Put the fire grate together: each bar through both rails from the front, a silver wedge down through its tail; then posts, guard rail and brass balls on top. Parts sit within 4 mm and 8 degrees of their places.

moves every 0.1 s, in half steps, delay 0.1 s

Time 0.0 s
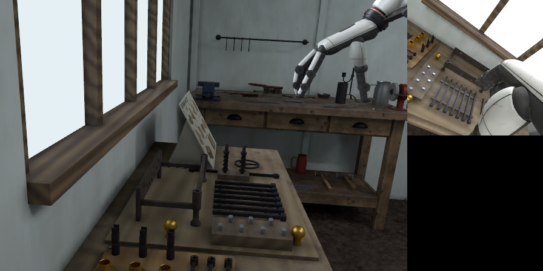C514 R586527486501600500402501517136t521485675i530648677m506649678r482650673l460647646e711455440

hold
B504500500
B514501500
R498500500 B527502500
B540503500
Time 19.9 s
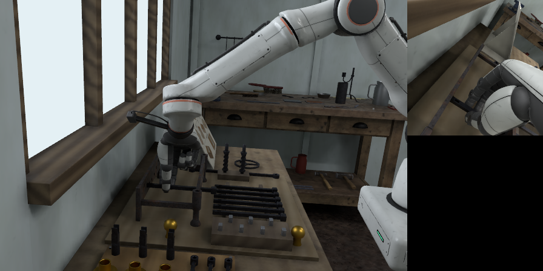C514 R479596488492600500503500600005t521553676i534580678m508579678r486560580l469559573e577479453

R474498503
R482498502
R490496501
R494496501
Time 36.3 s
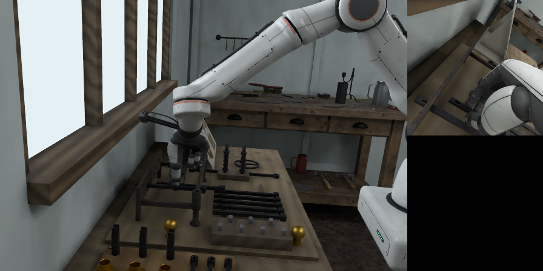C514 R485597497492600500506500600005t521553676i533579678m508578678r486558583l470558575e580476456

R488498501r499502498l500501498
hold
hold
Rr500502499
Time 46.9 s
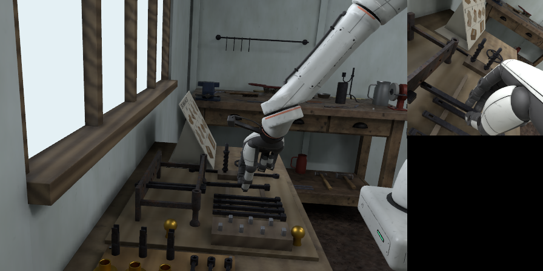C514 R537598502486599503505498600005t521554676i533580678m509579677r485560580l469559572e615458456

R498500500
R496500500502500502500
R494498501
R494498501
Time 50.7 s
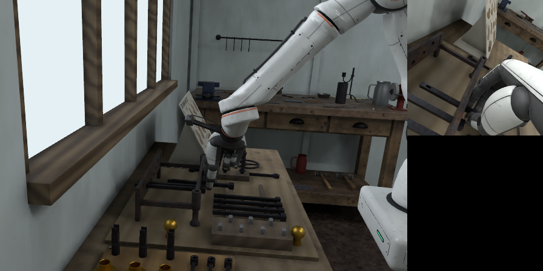C514 R510599504485599505506496600007t521552676i534580678m509580678r486561579l469559572e596465457

R502498500t500498500i500502500m500502500
hold
hold
hold
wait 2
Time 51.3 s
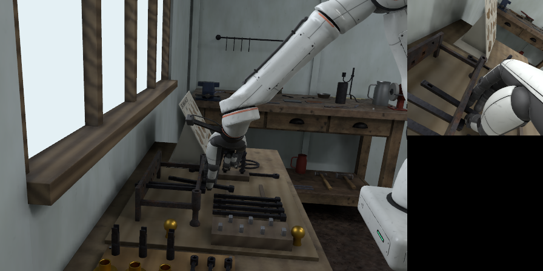C514 R511599504485599505506496600012t521549676i534582678m509582678r486561579l469559572e597465457

Rt501499499
R502488500r501500500l499500500
R502468500
R502442500
R500418502t500500501i500502500m500501500r499499502l502498503
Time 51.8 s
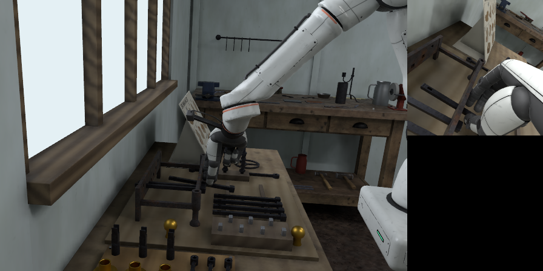C514 R511594504485599505506496600013t522548675i534582678m509582678r487561579l468559572e598464457

R500402502498500500500r500495505l501499504
R500394502m500502500r499497508l502498507
R496390502498502502500m500501500r500499505l501499504
R492390501r500500504l502497505
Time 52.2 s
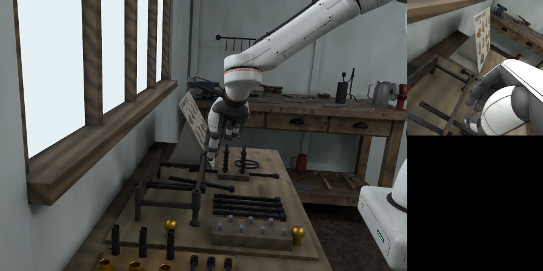C514 R510573504484599504506497600014t521548676i534584678m509584678r486557586l469557578e610459456

R488396501r500500503l501498504
R482402504498500500500r500500503
R478422504r500500503l500500502
R474448505r500500503l500500502
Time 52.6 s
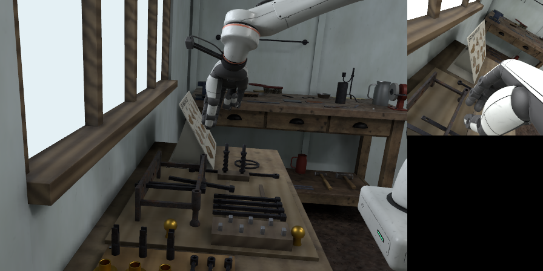C514 R507551504483599503507498600015t521548676i534584678m509584678r486557590l470555583e618457455

R472482505500500502500r500500503
R472514505
R472544505
R474572503
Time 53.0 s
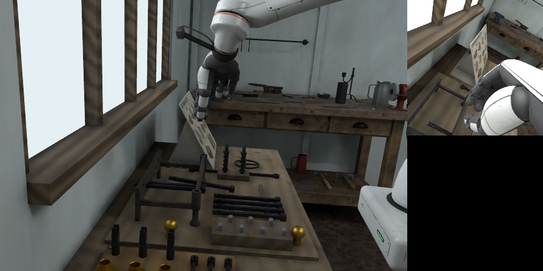C514 R501549505483598503507498600015t521548676i534584678m509584678r486557593l470555584e614458456

R478594502498500502500
R484604502498500504500
R490606503
R494606503500500504500
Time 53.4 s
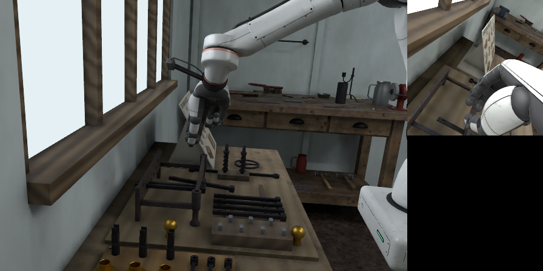C514 R496569505482598502507499600015t521548676i534584678m509584678r486557594l470555584e603462457

R498604500
R500590500498500502500
R502574500498500502500
R502554500
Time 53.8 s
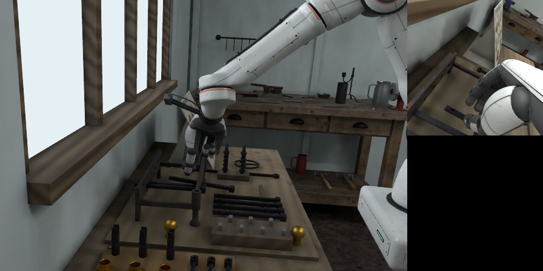C514 R495591506481598502507500600015t521548676i534584678m509584678r486557594l470555584e593467459

R502534500
R502514500
hold
hold
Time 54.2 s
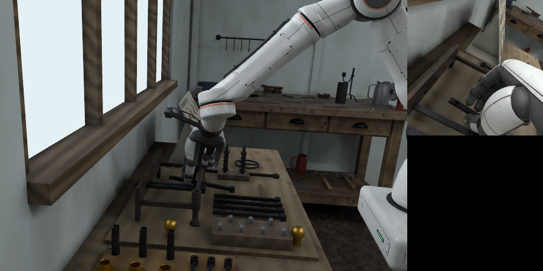C514 R495597506480598502507500600015t521548677i534584678m509584678r486557594l470555584e589470459

hold
R502498500
Rt500505500i500495500m500495500
hold
Rt499500500i500495500m500495500
Rt500498500i500499500m500495500
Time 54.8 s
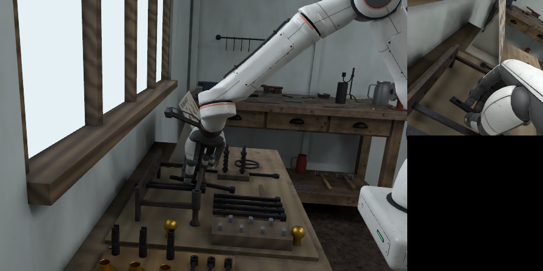C514 R495597506480598502507500600008t521551677i534581678m509580678r486557594l470555584e589470459

Rm500495500
Rt500504499i499498499m500499499
Rt501513496i499494498m500497497r500501497l500501498
Rt502520494i498491497m499494496r500500496l501501496
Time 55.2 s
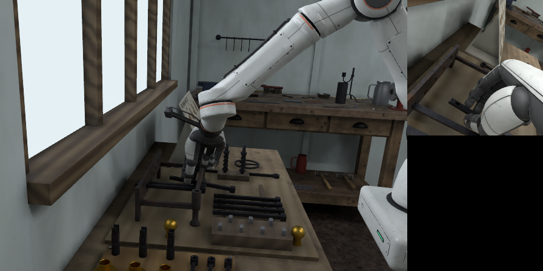C514 R495597506480598502507500600008t521550677i534579678m509578678r486557593l470555584e589470459

R496500500500500496500t502521493i498490497m499492496r500500496
R484502500499498488500r500500496l501501496
R470502499498496484500t502519494r500500496l501501496
R458502500499496486500r500501496
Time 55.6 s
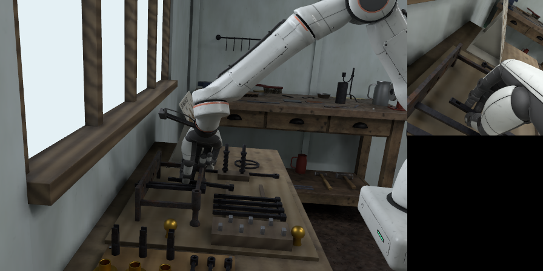C514 R492598505486599501506500600005t521552676i534578678m509578677r486557588l470557579e587472459

R456502503499498492500m500491496r499501496l500501497
R460500504
R470496503500498500500r499501496l500501497
hold
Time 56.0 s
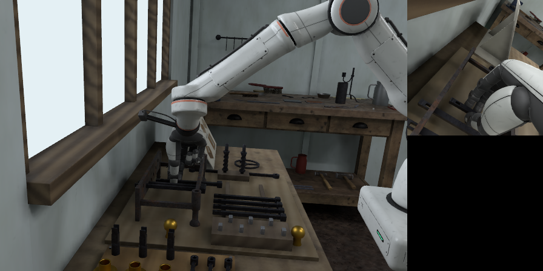C514 R483598506492600500505500600005t521552676i534578678m510578678r486558583l470558575e579478460

Rr500501497l500501497
hold
Rr500502499
hold
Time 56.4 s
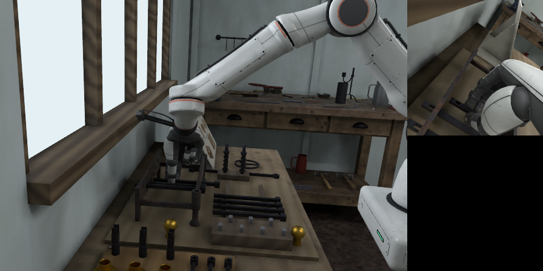C514 R482598506492600500504500600005t521552676i534578678m510578678r486560580l469559572e578479460

hold
Rr499502499
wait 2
R498498502500502500500
R494498503
R494498501
R494496501
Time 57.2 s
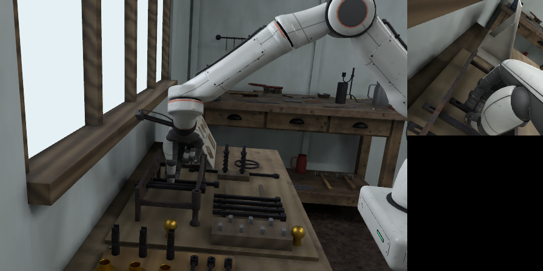C514 R482598506492600500505500600005t521552676i534578678m510578678r485561579l469559572e577480460

R494498501
R496498500
hold
hold
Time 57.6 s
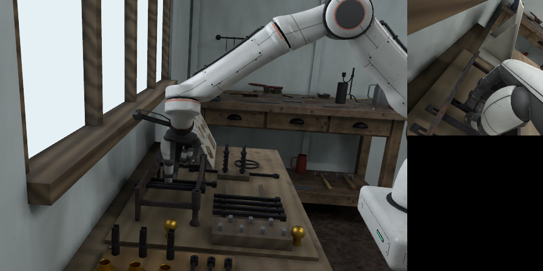C514 R480598506492600500505500600005t521552676i534578678m510578678r485561579l469559572e576481460

R502498502
hold
R500498502
R490498501
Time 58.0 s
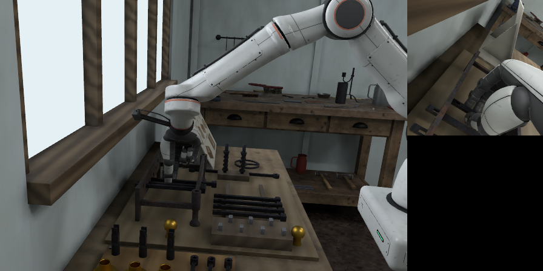C514 R480598506492600500505500600005t521552676i534578678m510578678r485561579l469559572e576481460

R480498502
R472496503500500498500
R474498503
R484498502
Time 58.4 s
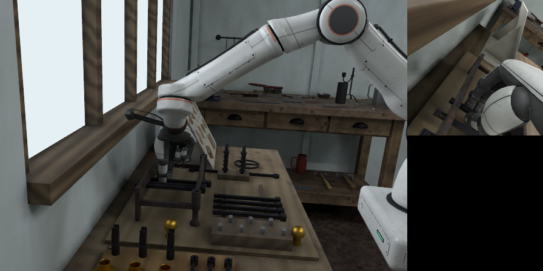C514 R475598507493600500505500600005t521552676i534578678m510578678r485561579l469559572e573484461

R494498501500500502500t502514495i499493497m499494497
Rt501505499i499498499m500498499
Rt500499500i500501500m500501500
Rt500499500i500501500m500501500
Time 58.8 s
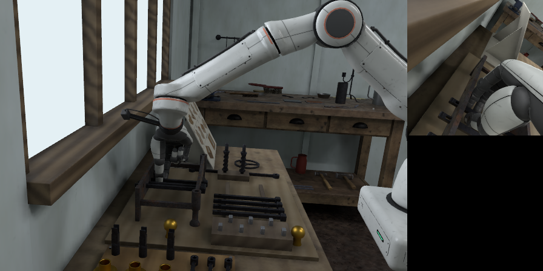C514 R474598507492600500505500600006t521551677i534578678m510578678r485561579l469559572e572485461

Rt500499500i500502500m500502500
Rt500498500i500502500m500502500
Rt500497500i500503500m500503500
hold
Rt500499500i500503500m500503500r500499502l500499502
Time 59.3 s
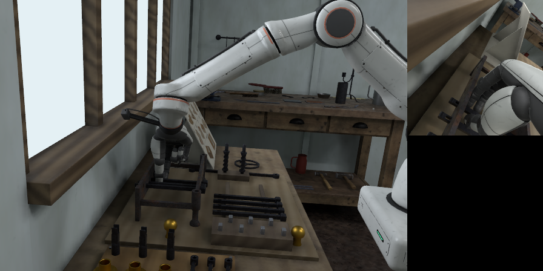C514 R474598507492600500505500600012t521548677i534581678m510581678r485561579l469559572e572485461

Rr501499502
Rr501499502
R504498500l500500501
R506498499t500503500i500497500m499497500r500497512l501497511
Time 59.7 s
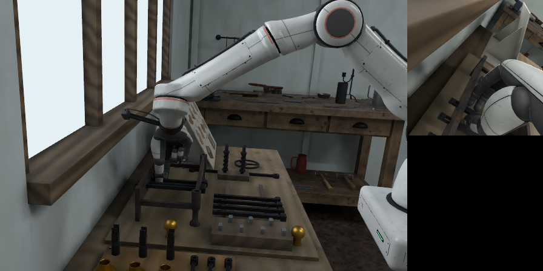C514 R474598507492600500505500600015t521547677i534584678m510584678r486560581l468558574e572485461

R506498499t500505500i500495500m499495500l502497511
Rt500505500i500495500m500495500
Rt501500500i500495500m500495500
R502498502t500501500i500499500m500499500
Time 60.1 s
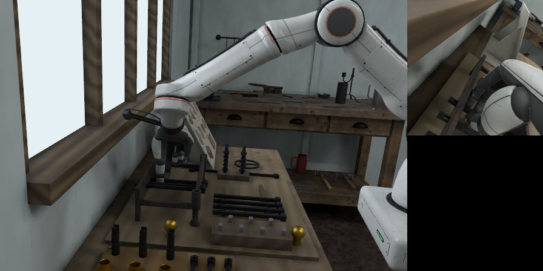C514 R474598506492600500505500600008t521551677i534580678m509580678r486557593l470555585e572485461

Rt501509497i499497498m500497498r500500499l500501499
Rt501517495i498494498m499495497r500500496l501500496
Rt502522493i498491497m499492496l501500496
Rt502520493m499492496r500500496l501501496
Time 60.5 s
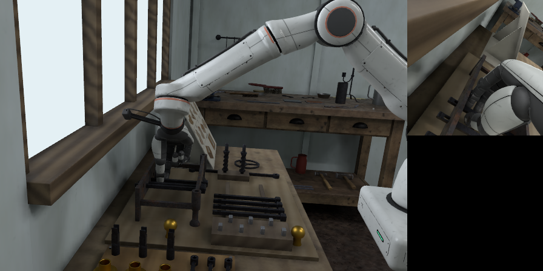C514 R474598507492600500505500600006t521552676i533579678m509578678r486557592l470556583e572485461

R500498502t502520493i498491496m500491496r499500496l501501496
R498498502r499500496
R496498502r500501496l500501497
Rt501515495i499493498m499493497r500501498
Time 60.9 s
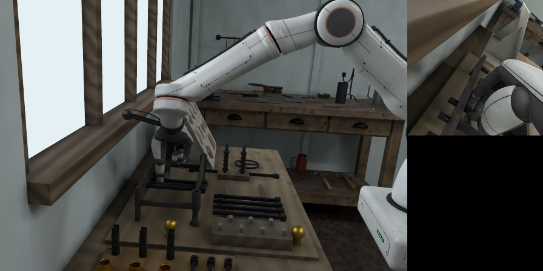C514 R474598507492600500505500600005t521552676i533578678m509578678r486557586l471556578e572485461

Rt500505498i500498499m500498499r500500501l500500501
R500498502t500499500i500501500m500501500
Rt500499500m500502500
Rt500499500i500502500m500502500r500500501
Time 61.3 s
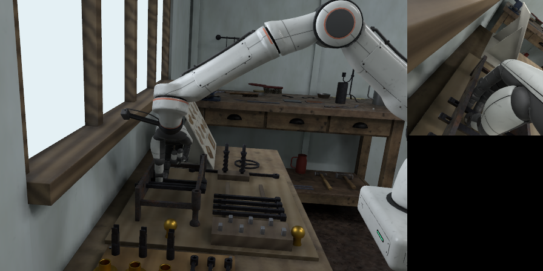C514 R473598507492600500505500600007t521550676i533579678m509579678r486557586l470557578e572486461

R502498500t500499500i500502500m500502500
hold
hold
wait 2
R502476500
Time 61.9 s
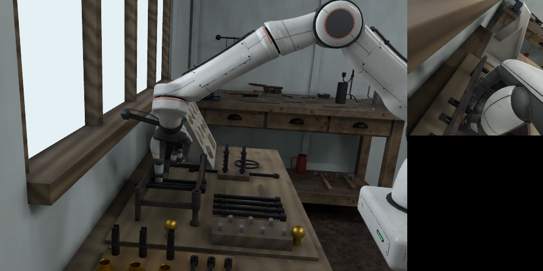C514 R473598507492600500505500600011t521549677i533581678m509581678r486557587l470557578e572486461

R506454499t500499500i500501500m500501500
R518438500i500502500m500503500r500500501l501499501
R536440498t501500500i500502500r500500503l500500502
R558448496500500502500i500502500r499501504l501499503
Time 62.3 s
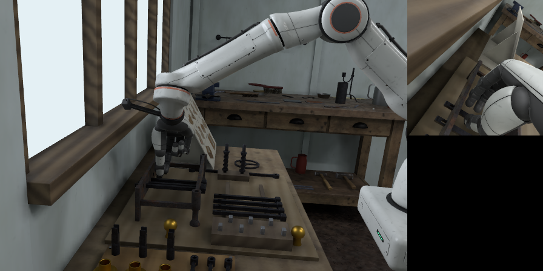C514 R475590507492600500505500600013t521548677i533582678m509582678r486557587l470556579e575481460

R580464496500502502500r500500503l500499503
R596484494500502502500r500500503l500500502
R604498493r500500503l500500503
R606510493500500500500
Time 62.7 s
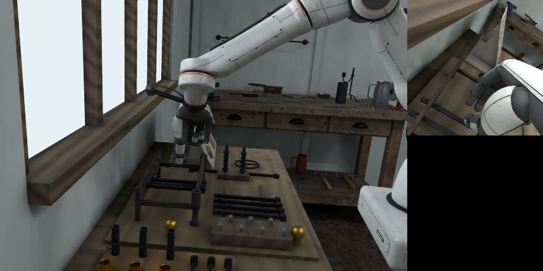C514 R491582506490599501506500600014t521548677i533584678m509584678r486557591l470555582e590469459

R608518493500500500500
R610524493500502500500
R608528493500502500500
R602532493500502500500
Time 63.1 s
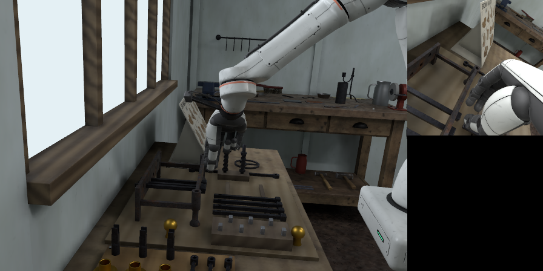C514 R514586504488599501506500600014t521548677i533584678m509584678r486557594l470555584e606461457

R600538494500502500500
R596540494
R590540495500500500500
R566534495
